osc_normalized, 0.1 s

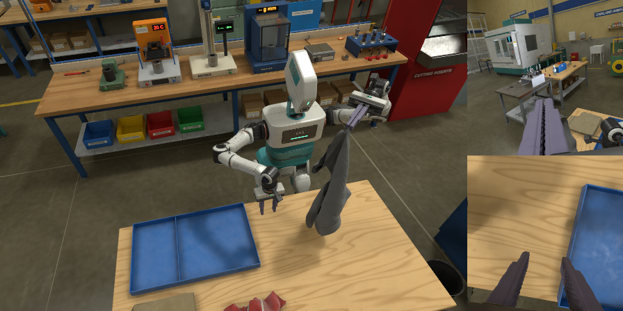R 500 -299 222, 0 0 -100, 0 -100 0, 50. L 544 -21 711, 59 -79 -14, -80 -60 0, 2. Base. Camera 1239 -601 1386, -70 14 -70, 24 97 -4

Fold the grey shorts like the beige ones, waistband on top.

[0.000, 0.000, 0.000, 0.000, 0.000, 0.000, 0.22, 0.000, 0.000, 0.000, 0.000, 0.000, 0.000, 0.93, 0.000, 0.000, 0.000]
